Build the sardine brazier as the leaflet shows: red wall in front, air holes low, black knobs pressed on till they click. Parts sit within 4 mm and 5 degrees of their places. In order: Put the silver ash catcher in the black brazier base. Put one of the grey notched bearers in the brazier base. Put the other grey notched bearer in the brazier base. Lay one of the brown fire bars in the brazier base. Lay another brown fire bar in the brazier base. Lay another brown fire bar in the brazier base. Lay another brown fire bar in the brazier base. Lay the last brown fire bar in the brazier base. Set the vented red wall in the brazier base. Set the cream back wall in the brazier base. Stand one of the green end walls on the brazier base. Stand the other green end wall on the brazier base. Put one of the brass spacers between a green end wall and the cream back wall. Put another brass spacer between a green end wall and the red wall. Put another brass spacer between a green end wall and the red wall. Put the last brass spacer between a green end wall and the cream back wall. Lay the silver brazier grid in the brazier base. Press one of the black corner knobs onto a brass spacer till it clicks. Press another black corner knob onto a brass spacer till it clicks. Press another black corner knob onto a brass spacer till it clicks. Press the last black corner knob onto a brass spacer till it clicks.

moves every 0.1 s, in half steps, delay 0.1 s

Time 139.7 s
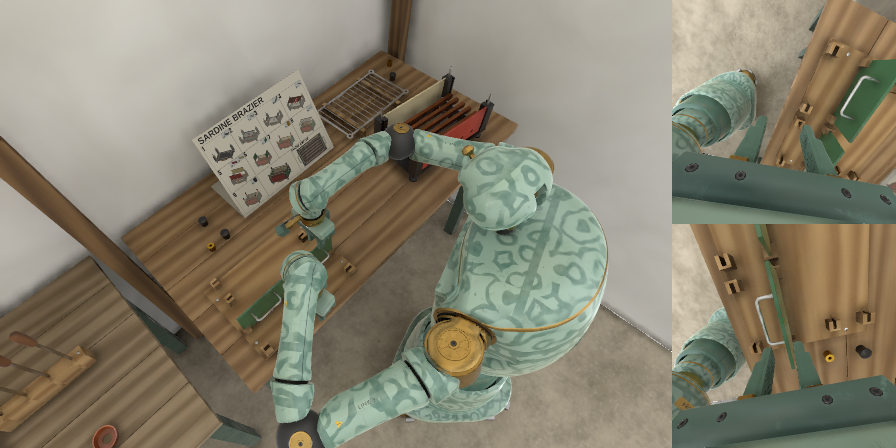C559 R480742383501600500428501570026e535693428 L480734329500600500419500559044e480700261

hold
R500500503
R499500504
hold
hold
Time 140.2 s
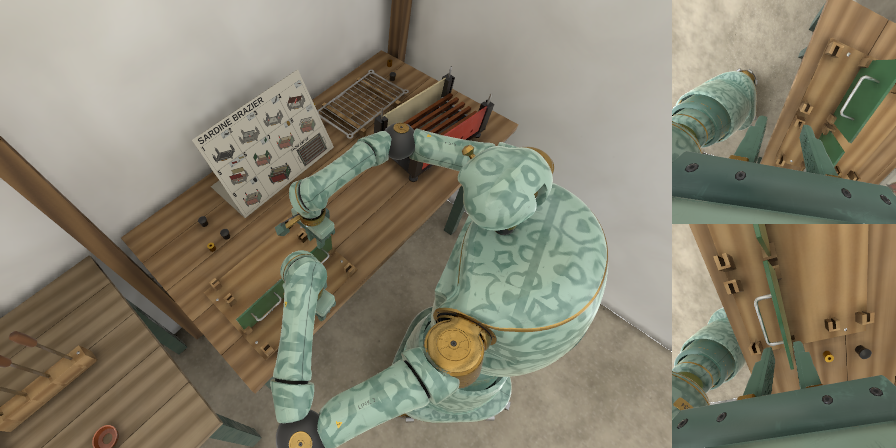C559 R480742383500600500428500570026e535693429 L480734329500600500419500559044e480700261

R503500500500498500500
hold
R495506493
R482520480502500504500
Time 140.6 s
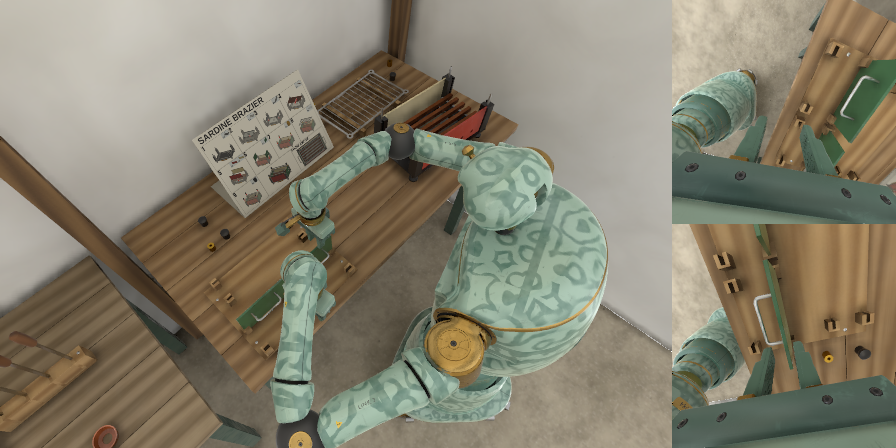C559 R479742383501600500428501569026e535693428 L480734329500600500419500559044e480700261

R475540474
R478554479503500503500
R489558488503500503500
R495548496
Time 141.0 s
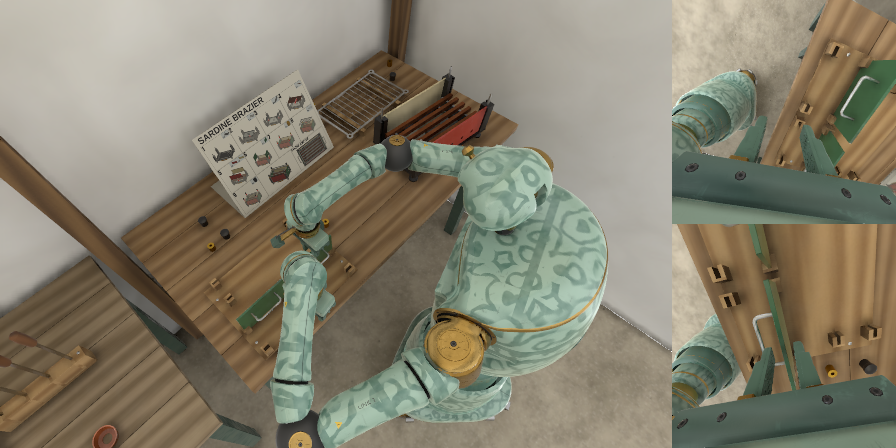C559 R475751379499600501428498569026e533698423 L480734329500600500419500559044e480700261

R500532500
hold
hold
R500498500
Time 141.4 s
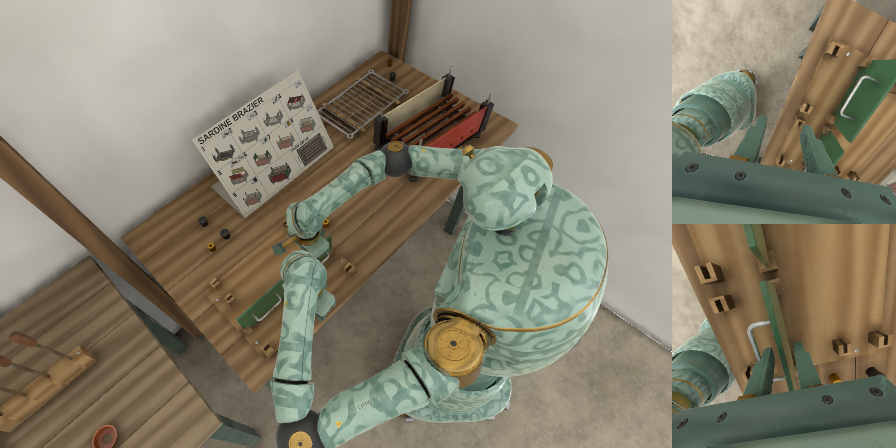C559 R475757379498600502428497569026e534702422 L480734329500600500419500559044e480700261

hold
hold
R500498500500500500474
hold
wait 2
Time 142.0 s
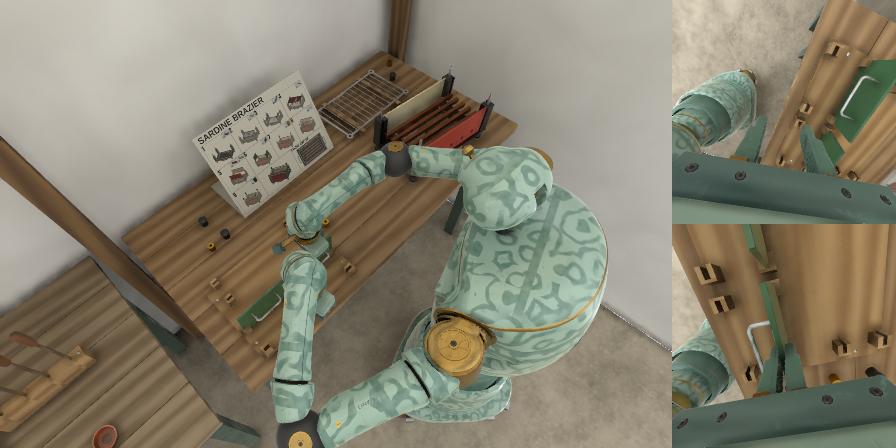C559 R475757379498600502428497569005e533702422 L480734329500600500419500559044e480700261

R503490500
R503474500
R501450498
R501426498499500502500
R511418512499506502500
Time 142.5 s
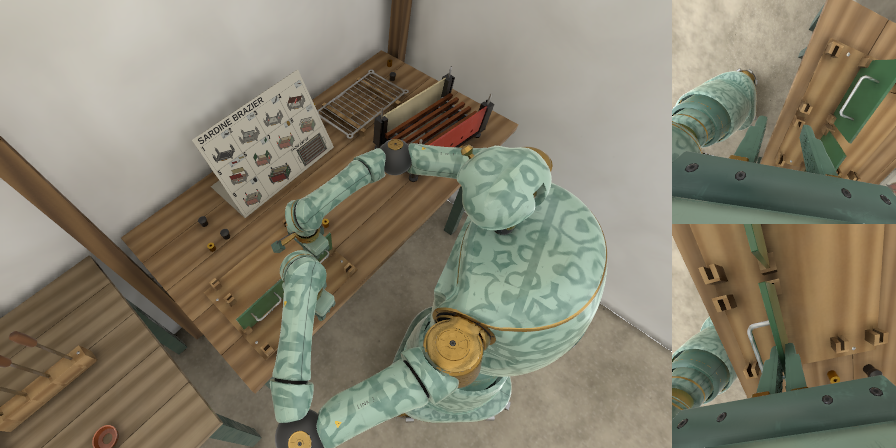C559 R475753379498600502428498569006e533700422 L480734329500600500419500559044e480700261

R526426537500522500500
R545442565500536500500
R561450589500546500500e548464599
R571456603498550499500e560464604
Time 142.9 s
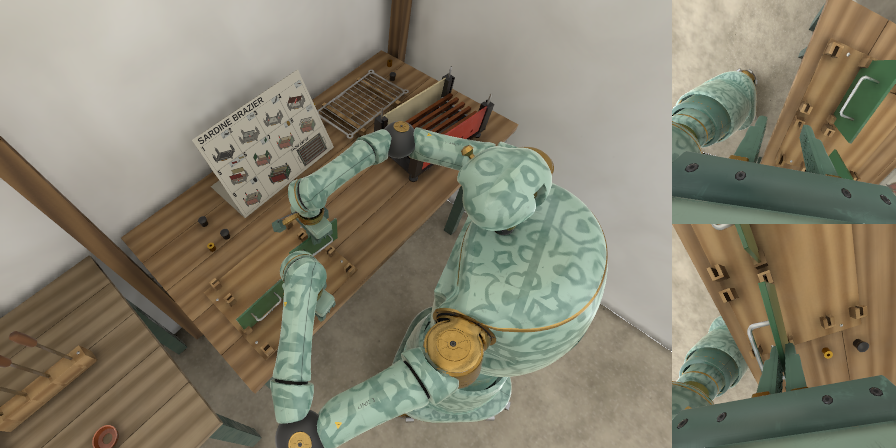C559 R479739386498600502438497578006e536690431 L480734329500600500419500559044e480700261

R574458605498552499500
R574462605498552499500
R576464606500552500500
R576464606500552500500
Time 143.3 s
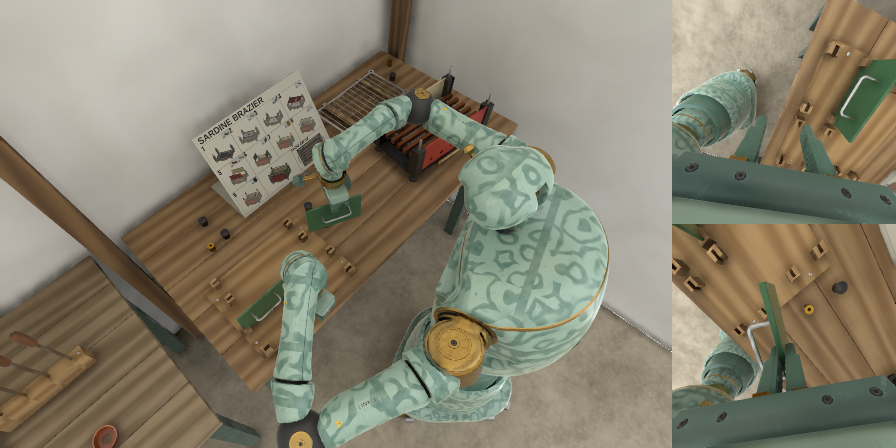C559 R494731407499600501469498595006e550682452 L480734329500600500419500559044e481700261

R574466605498552499500
R574466608498552499500
R576468606500552500500
R576468606500552500500e602492546
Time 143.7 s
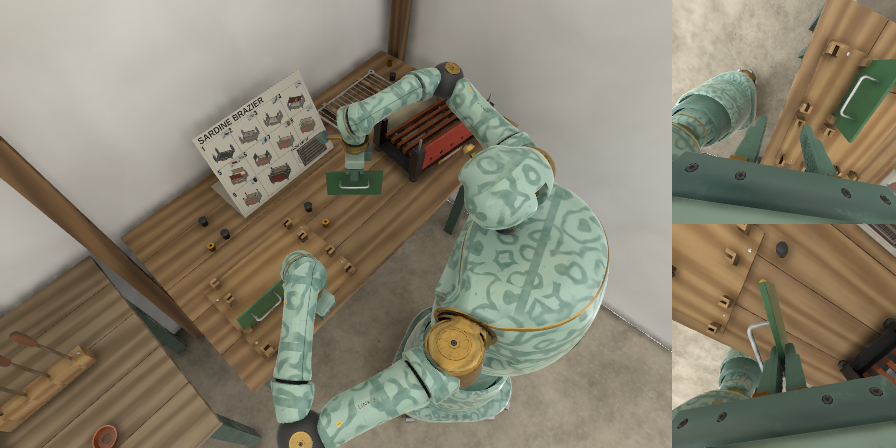C559 R508725429500600501506499600006e570676467 L480734329500600500419500559044e481700261

R574468605500552500500e602496540
R574470608500552500500e604496528
R574470608500552500500
R574472608499552502500
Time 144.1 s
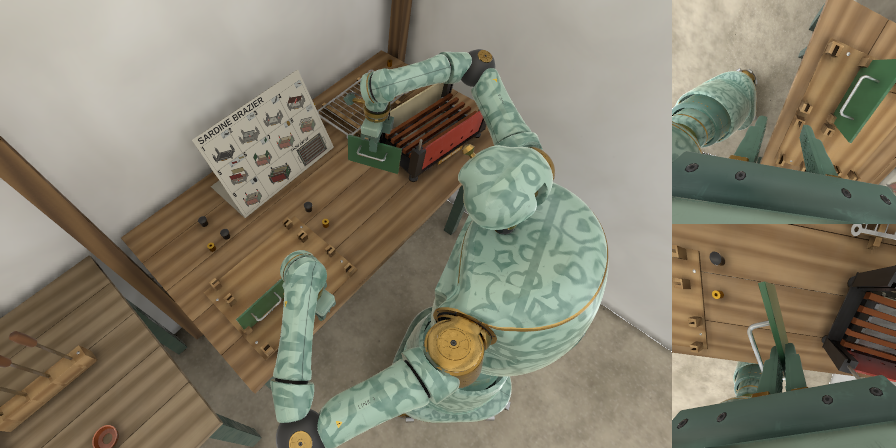C559 R523720451500600501541499591006e591675475 L480734330500600500419500559044e481700261

R574476605499552502500
R567486594500548500500
R553498575500538500500
R535506549500526500500
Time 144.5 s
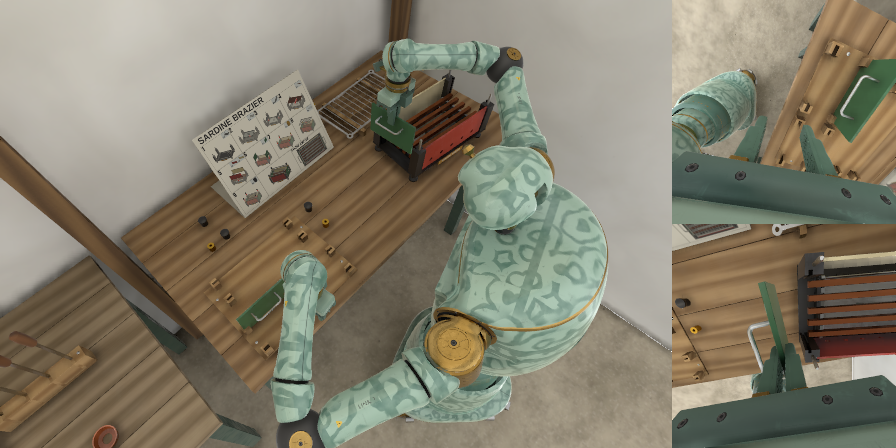C559 R539717475500600500573500568006e611677478 L480734330500600500419500559044e481700261

R517502524
hold
hold
hold
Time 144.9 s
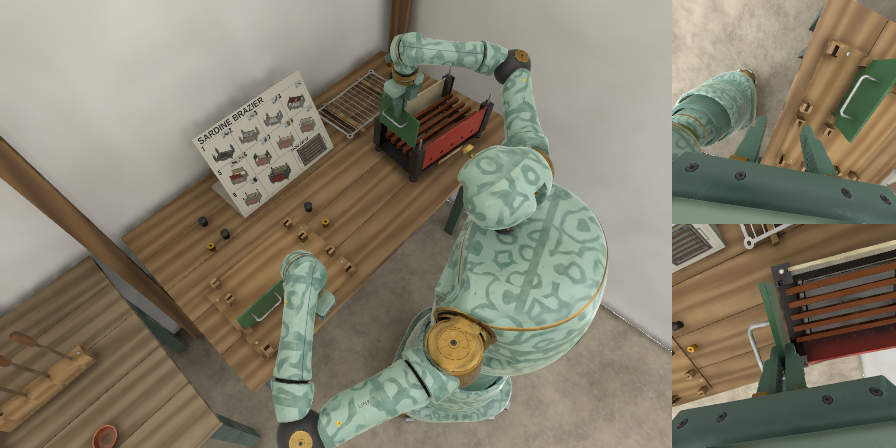C559 R542718480500600500578500562006e613678478 L480734330500600500419500559044e480700261

hold
R503494497
hold
hold
hold
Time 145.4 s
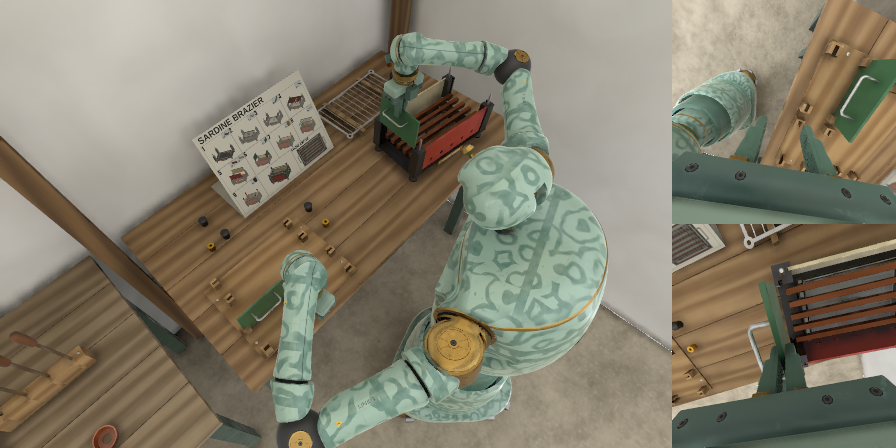C559 R542718479500600500578500562006e613678478 L480734330500600500419500559044e480700261

R503494500
R504496501502502501500
R506500505
R508500506
R506500508
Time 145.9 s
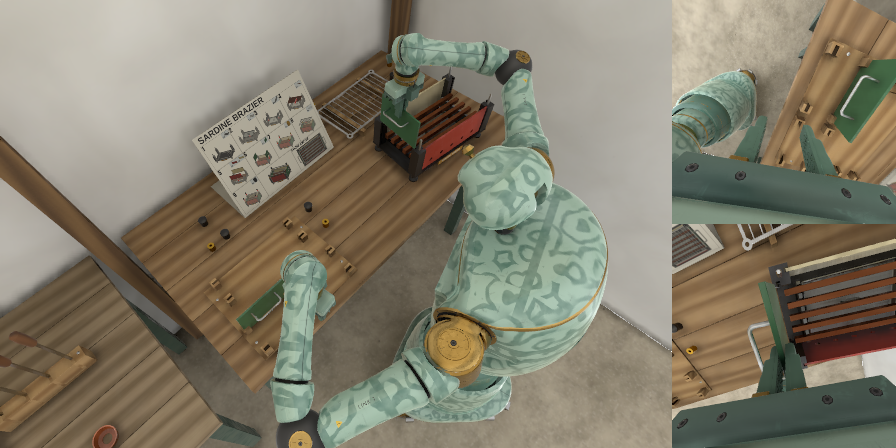C559 R543719480499600500579500562006e614679478 L480734330500600500419500559044e480700261

R505500507
R506502505
R504504501
R503506500
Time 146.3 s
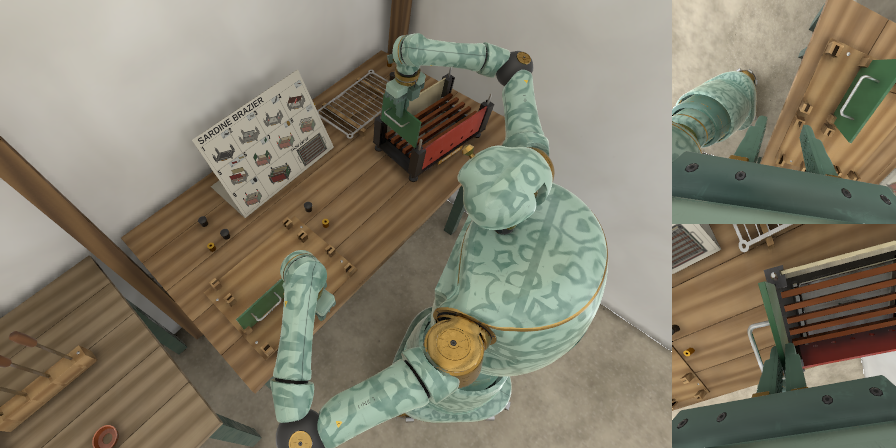C559 R544720482499600500579500561006e615679478 L480734330500600500419500559044e480700261

R501506498
R501504498
R501502498
R501500498
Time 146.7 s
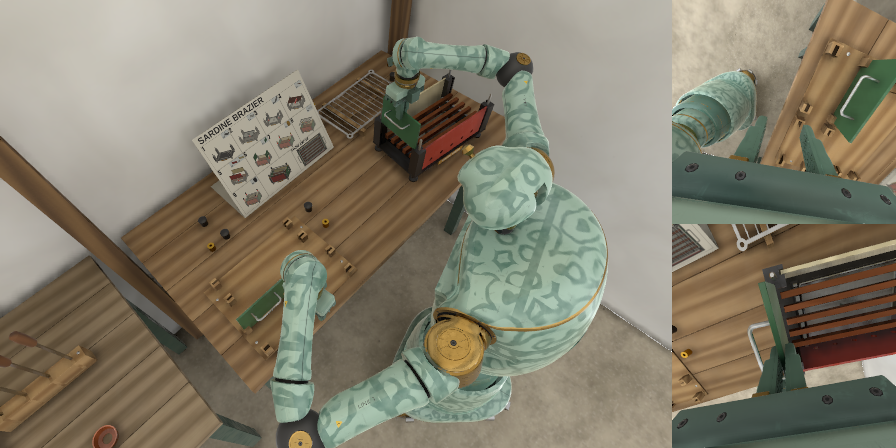C559 R544723482499600500579500561006e615681478 L480734330500600500419500559044e480700261

hold
hold
R501520498
R501550498
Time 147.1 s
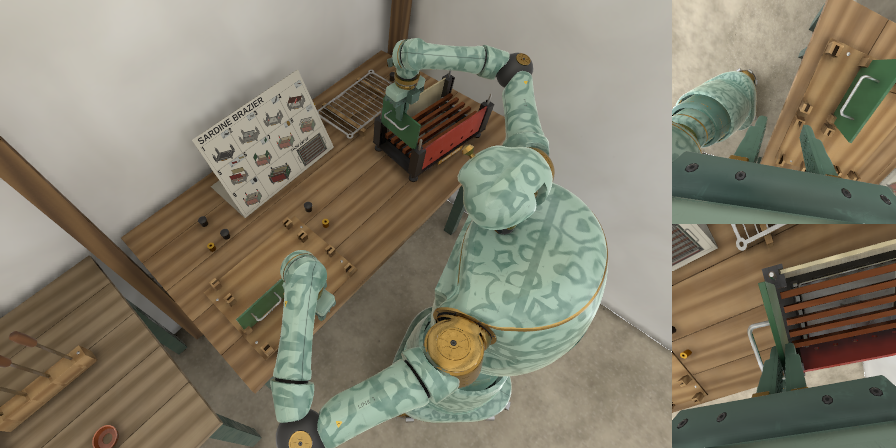C559 R544724482499600501579500561006e615681478 L480734330500600500419500559044e480700261

R501574498
R501578498
R503576497
R503568497
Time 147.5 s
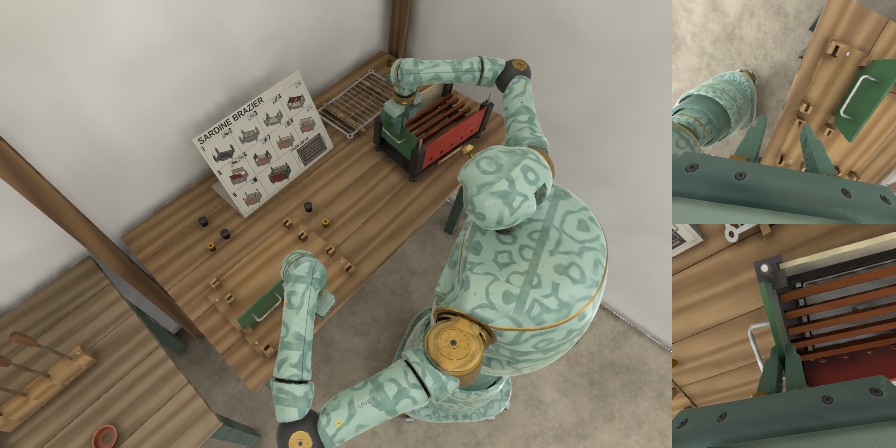C559 R544740482499600501579500561006e616686479 L480734330500600500419500559044e480700261

R503548497
R503526497
R501508498
hold
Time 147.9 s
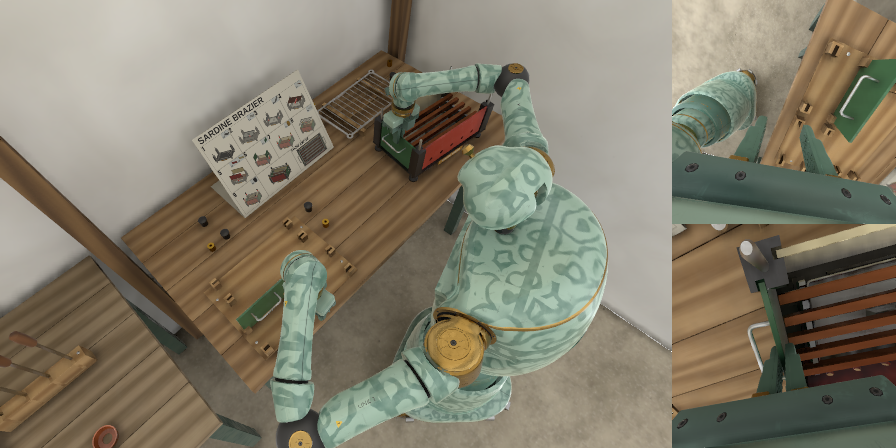C559 R544749482500600501579500562006e616690479 L480734329500600500419500559044e480700261

hold
hold
R501500498
R501502498500500500514
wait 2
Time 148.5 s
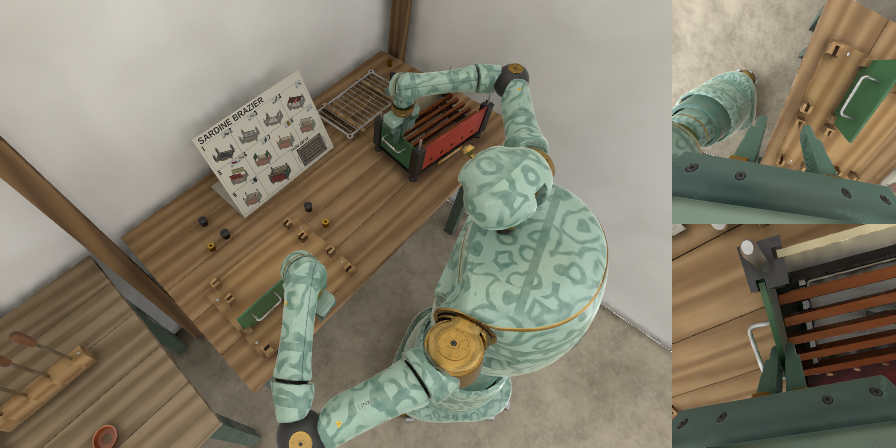C559 R544749482500600501579500562008e616690479 L480734329500600500419500559044e480700261

hold
R500496500 L497500500500500500482
R501484498 L471504507500502500500
R501468498 L440508516500506500500
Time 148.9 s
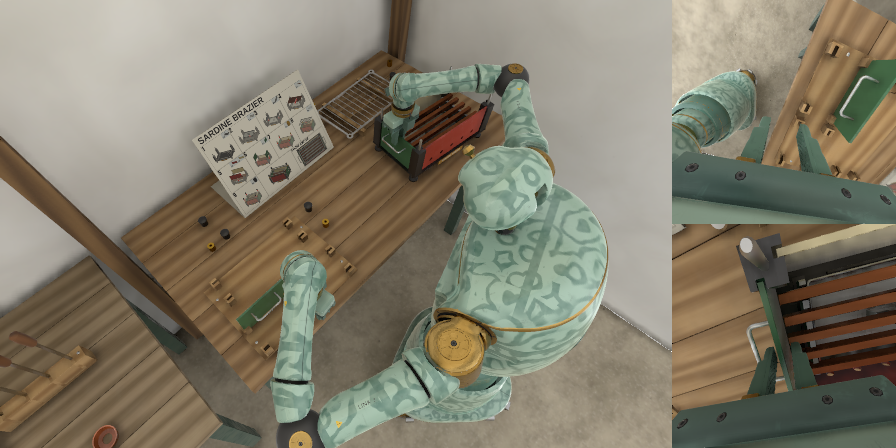C559 R544748482500600501579500562020e616690479 L478734330500600500419500559026e480701262

R500452500 L407514525500510500500
R500438497500500500524 L384518531500512500500
R490430481 L374520533500512503500
R475426461 L375518532500512503500
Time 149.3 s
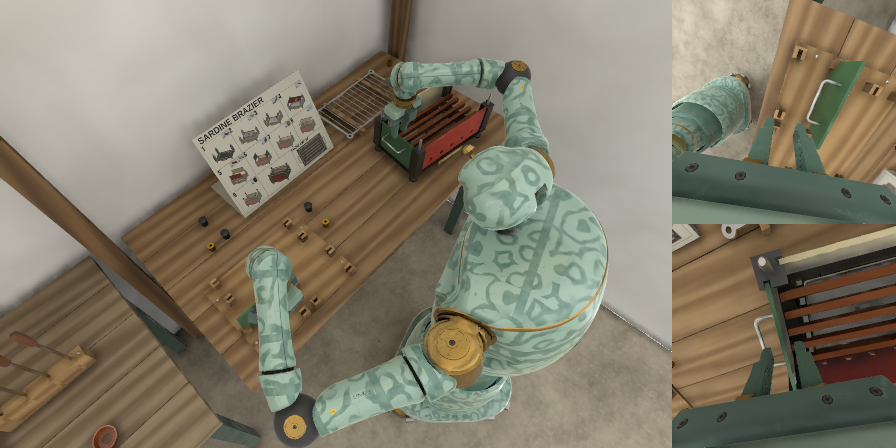C559 R544738481499600501579500561042e617687479 L459737335501600500423501564026e478704268

R457428436 L396516526500510503500
R447430417500500497500e434446492 L422512519500508503500
R443434409e425442487 L455506510
R443438409498500499500e427442481
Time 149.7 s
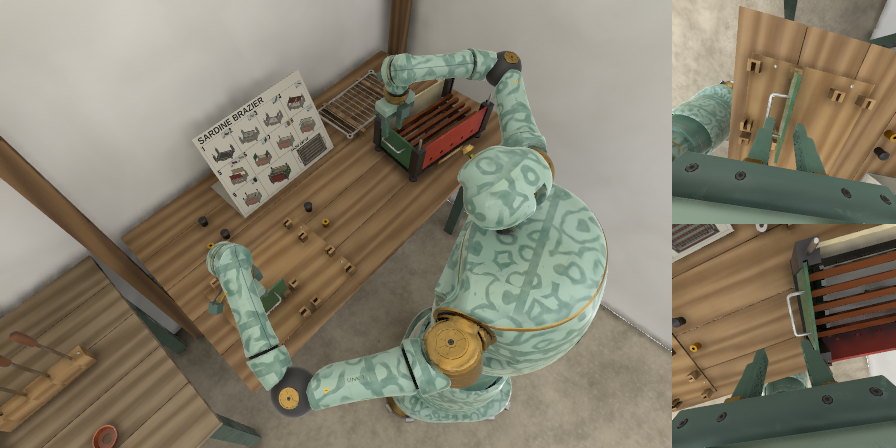C559 R534724467500600501579499561044e607679478 L440741339501600499428501569026e475708281

R453450422
R465464442
R481480469
hold
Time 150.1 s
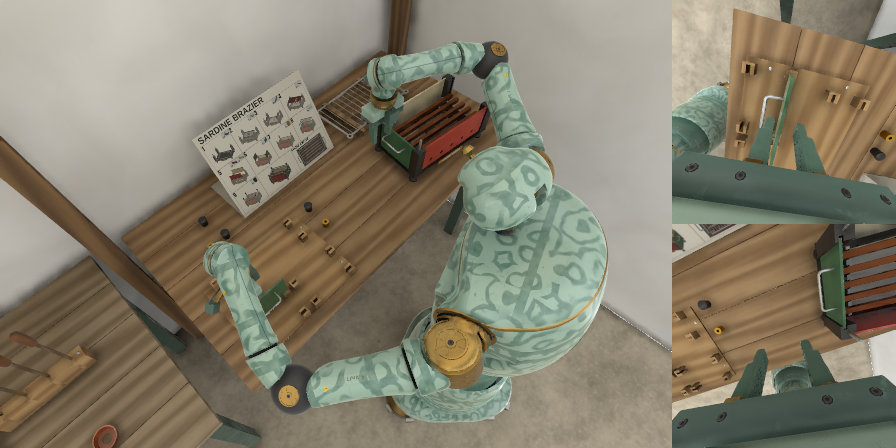C559 R525714453500600501579499561044e594669474 L439741339500600500428500569026e475708282

R501498498
hold
L503502503
L514516511502500501500
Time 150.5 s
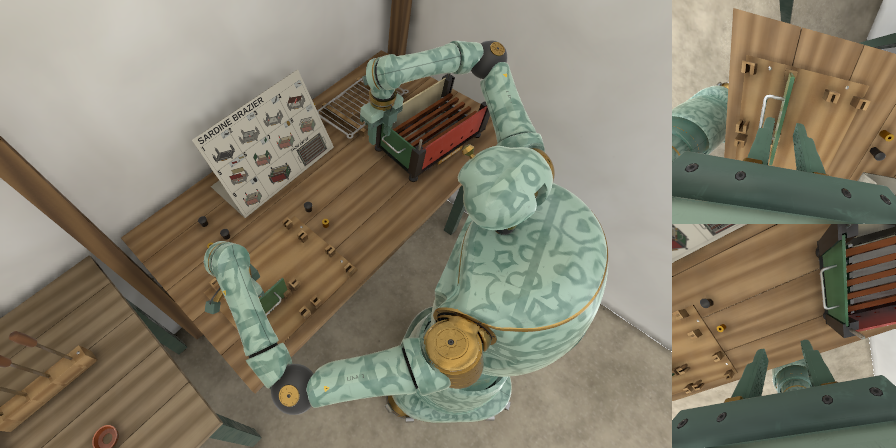C559 R525714452500600500579500561044e593668474 L439741339500600500428500569026e475708282

R502500501 L526536519
L524554518503500503500
L514560511
L505554507
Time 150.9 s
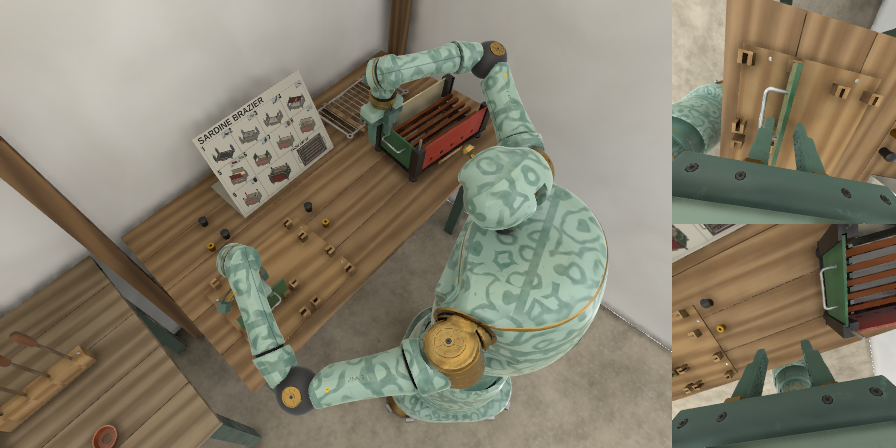C559 R525714452500600500579500561044e593668474 L442749343499600501428498569026e476714282

L503540503
L500520500
hold
hold
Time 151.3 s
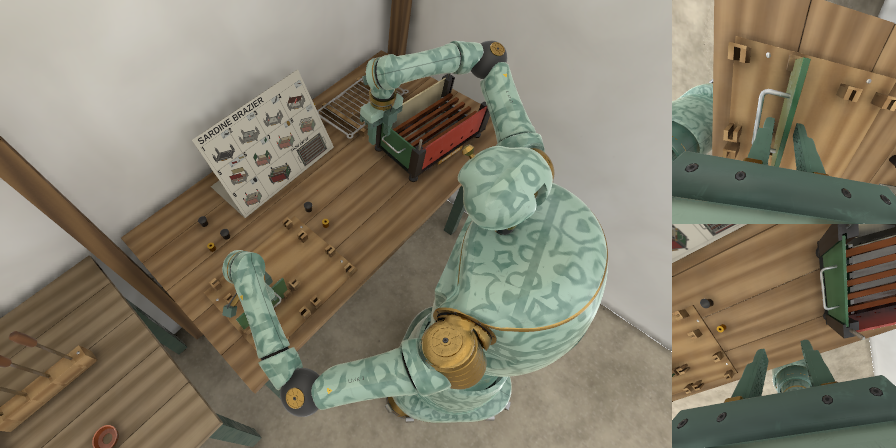C559 R525714452500600500579500561044e593668474 L443756343498600501428498569026e478719283

hold
L501500498500500500474
hold
hold
hold
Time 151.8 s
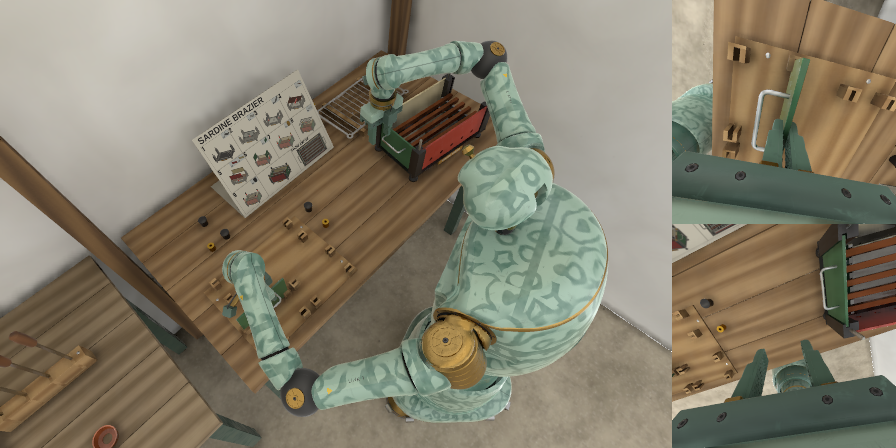C559 R525714452500600500579500561044e593668474 L443756343498600501428498569005e478720283

L501488498
L501472498
L501446498
L503422500
L503406500
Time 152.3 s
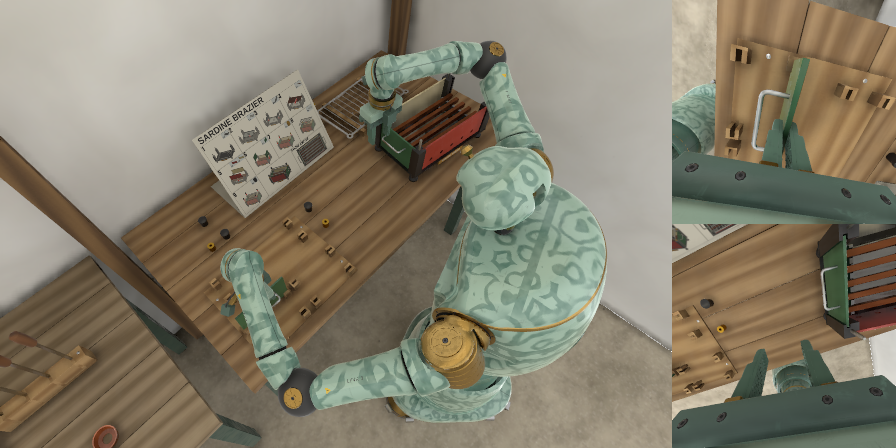C559 R525714452500600500579500561044e593668474 L443752343499600501428498569006e477717282

L500404500
L500400500
L500390500e493410499
L500380500e497396500
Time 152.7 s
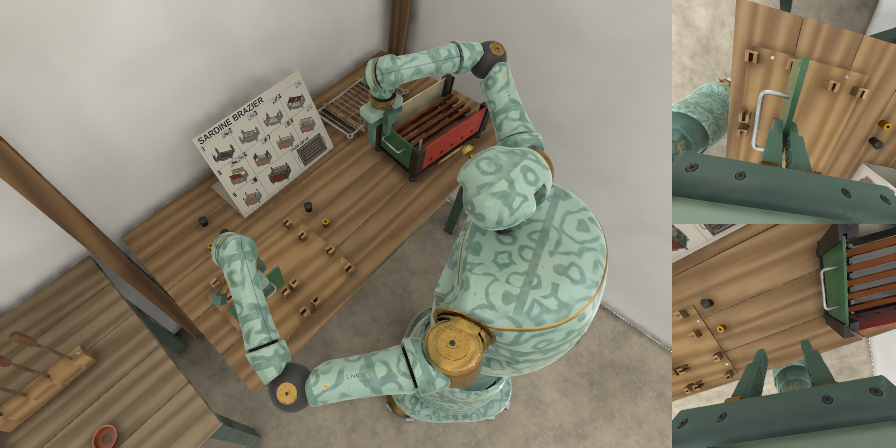C559 R525714452500600500579500561044e593668474 L443734343499600501428499569006e474703283

L500378500500500503500e504392501
L501392498e508404506
L501414498e512424502
L501444498e510450500
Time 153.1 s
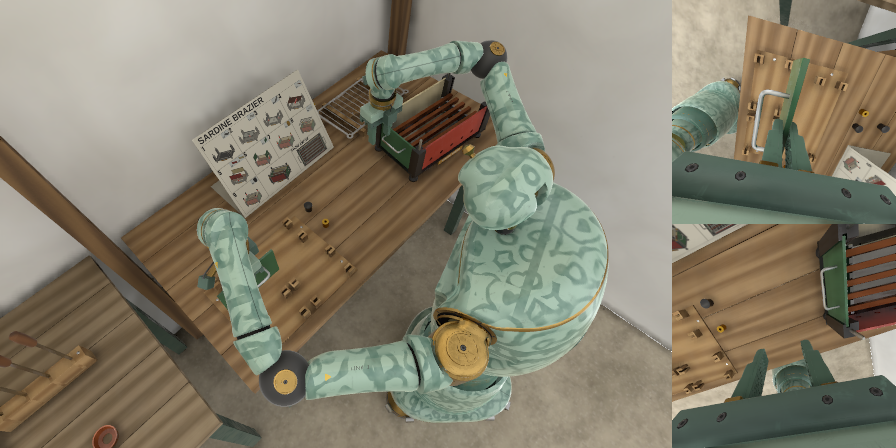C559 R525714452500600500579500561044e593668474 L443712343499600501428498569006e474683283

L500472500e506470502
L502486501
L503494500
hold
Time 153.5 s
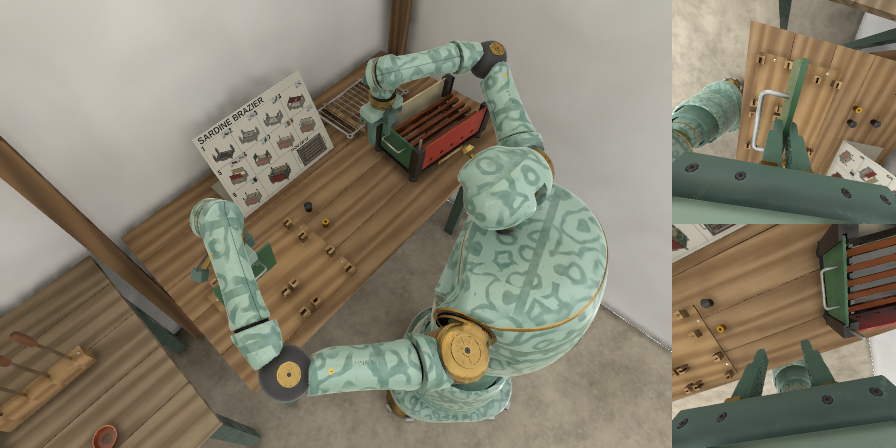C559 R525714452500600500579500561044e593668474 L443706343499600501428498569006e475676284

hold
hold
B501499496
B503498489
B505497481
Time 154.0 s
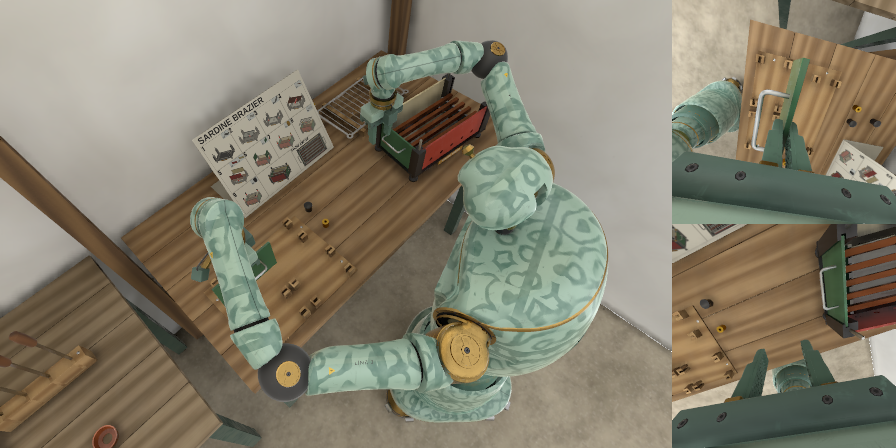C559 R526714453500600500579500561044e594668474 L442706344499600502429498570006e475676284

B507496473
B508494465
B510492458
B512491451
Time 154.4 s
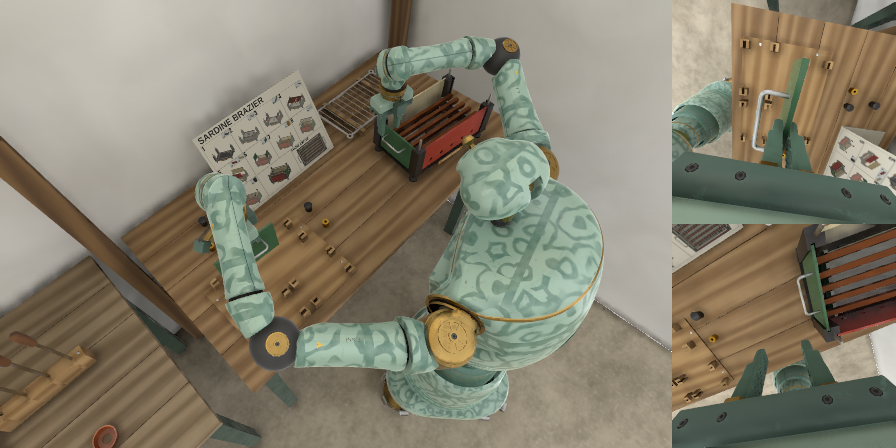C559 R534714462500600500584500554044e602668477 L442706361499600502435498576006e470676296

B514490444
B515489437
B516488433
B517487428
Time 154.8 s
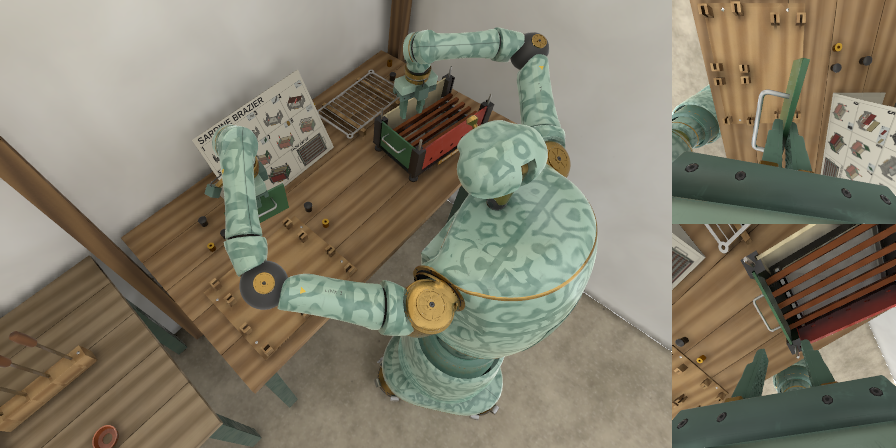C559 R556714480500600500593500537044e628668482 L446706398499600502450498587006e461676332

B518486423
B519485420
B520485417
B520484414
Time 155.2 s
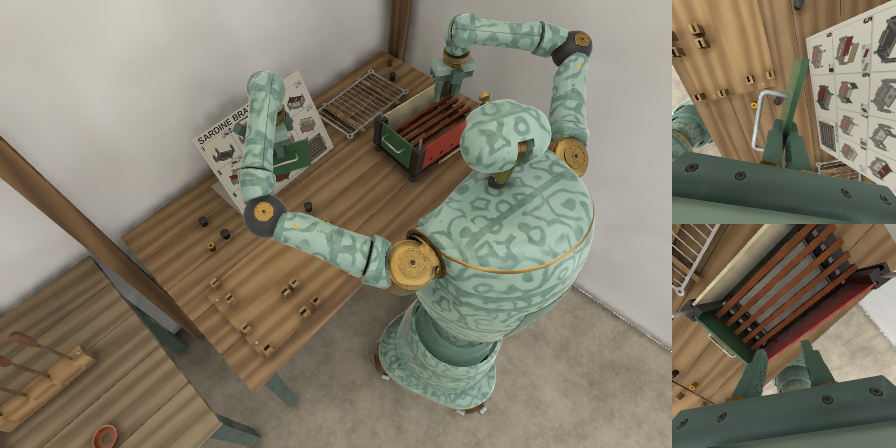C559 R582714494500600500598500518044e649668481 L458706435500600502469498595006e459676362

B520484413
B521484413
B521484413
B520484414
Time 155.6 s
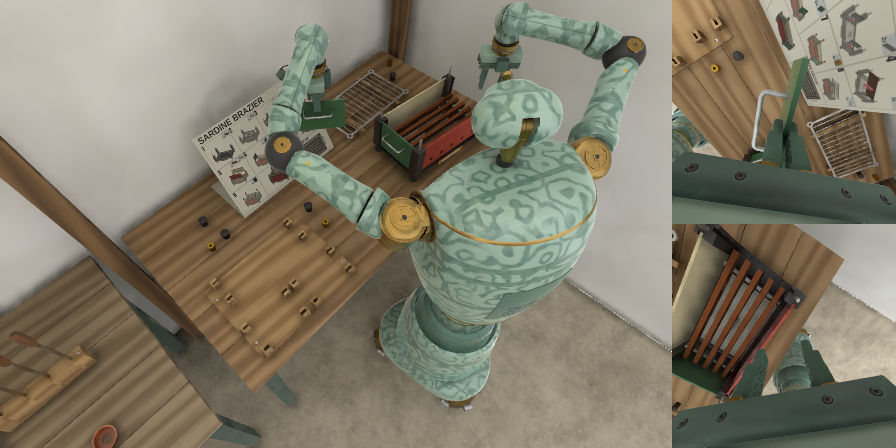C559 R617714503500600500600500493044e679668475 L483706478500600502493498600006e466676406

B520484415
B520485417
B519486421
B517486425
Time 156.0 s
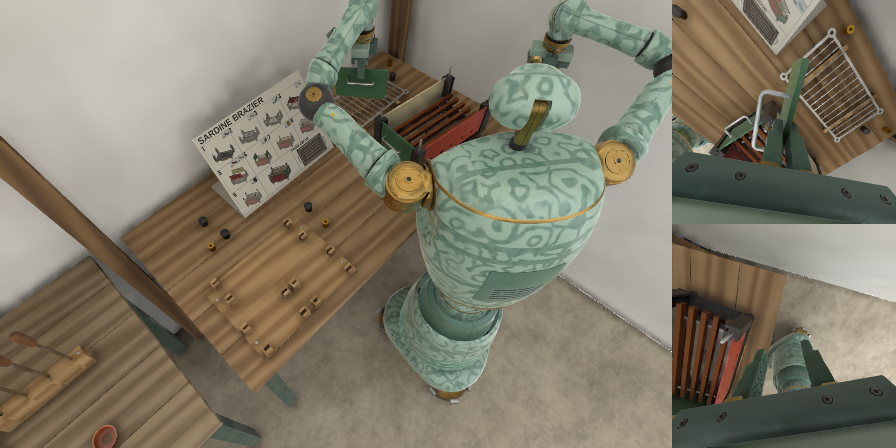C559 R653714504500600500595500469044e706668461 L516706511500600502517498598006e483676447

B517487429
B516488436
B514490441
B512491448
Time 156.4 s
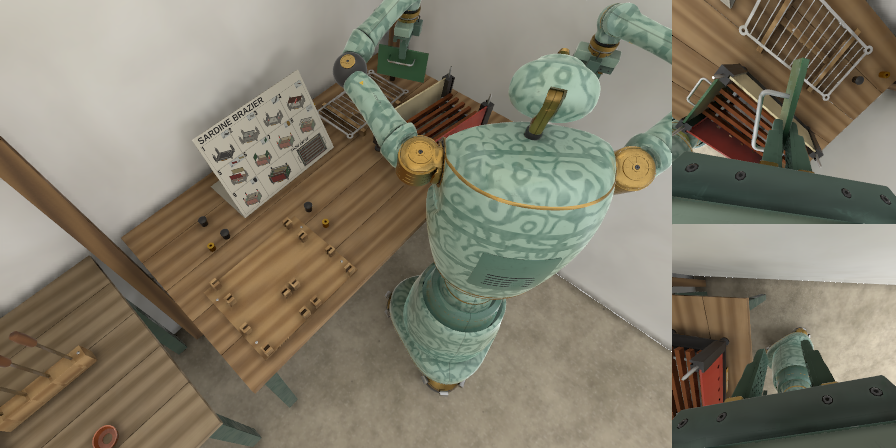C559 R682714498500600500587500451044e726668445 L549706532501600502537498593006e504676476

B511492453
B510493461
B508494469
B506496477
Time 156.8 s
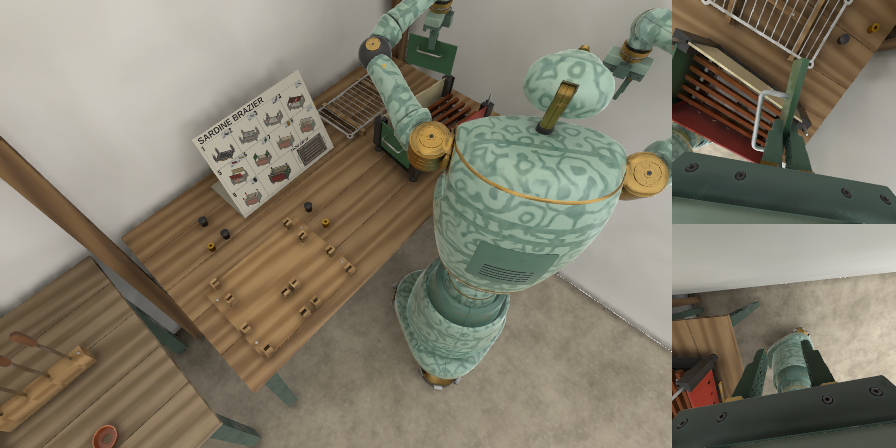C559 R699714491500600500580500440044e737668431 L572706542501600502548498588006e522676493

B504498484
hold
hold
hold
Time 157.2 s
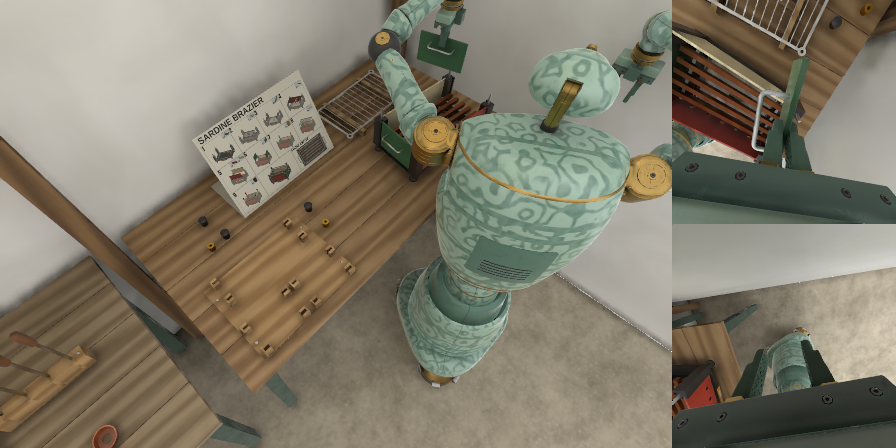C559 R704714489500600500578500437044e740668426 L579706544501600502552498586006e529676499

hold
hold
L501476498500474500500
L504458501500448500500
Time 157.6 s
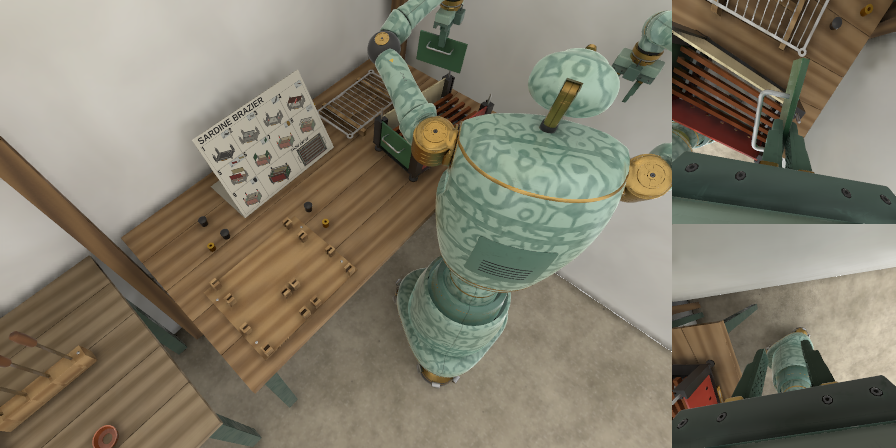C559 R704714489500600500578500437044e740668427 L579705544501600501546498589006e529674499

L512452505502436501500
L522460508502436501500
L528476513500438500500
L533490517501438498500
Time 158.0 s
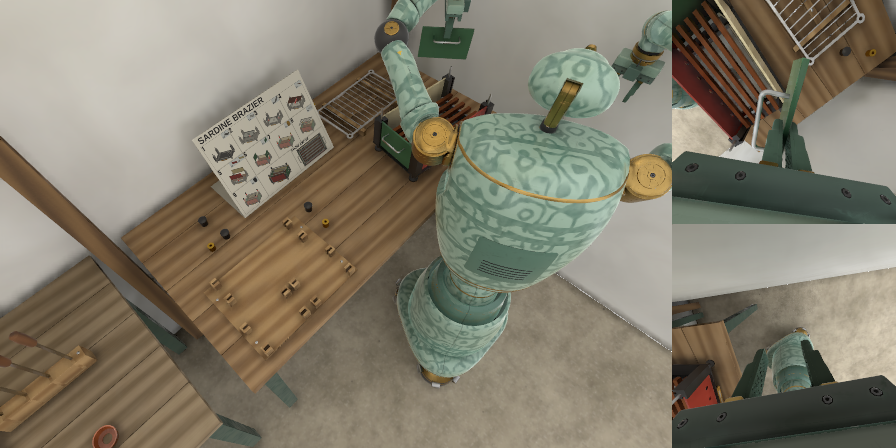C559 R704714488500600500578500437044e740668427 L582698546500600501507499600006e533667498

L534502518503438500500
L536510516500436500500
L536512516500436500500
L534514515500438500500
